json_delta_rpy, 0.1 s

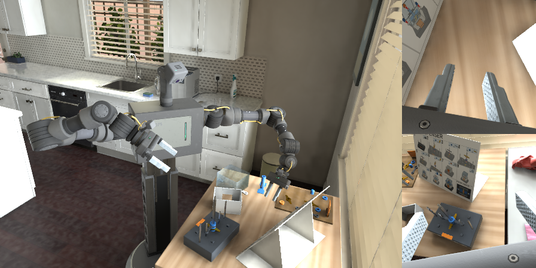R 506 -120 490, 41 71 -57, 87 -50 0, 110. L 415 453 110, 23 -56 -80, -91 -41 2, 36. Base. Camera 1372 -379 1016, -83 36 -42, 38 92 4

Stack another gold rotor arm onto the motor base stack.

{"left": {"position": {"x": -6.1, "y": 22.0, "z": -4.1}, "rotation": {"roll": 0.4, "pitch": 0.1, "yaw": 3.4}}}
